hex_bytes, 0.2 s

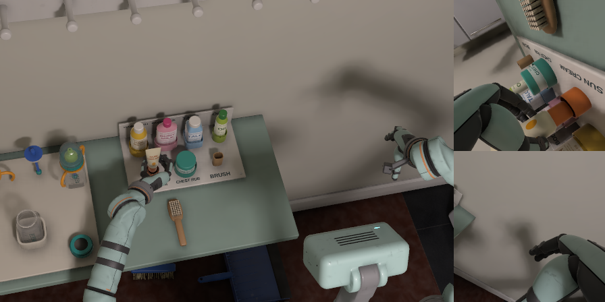R 518 1321 733, 0 100 0, 0 0 100, 81, tips 13 -10 103, 18 89 104, 3 90 105. L -19 1608 841, -22 34 91, -97 -1 -24, 25, tips 12 -19 104, 17 -57 105, 3 -58 106. Base. Camera 1682, 9 87 48, 99 -11 0

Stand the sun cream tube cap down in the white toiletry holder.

8008008008008008000008008008008008008008008008008937FD83A800800800DD9800800800800800800800800800800800800
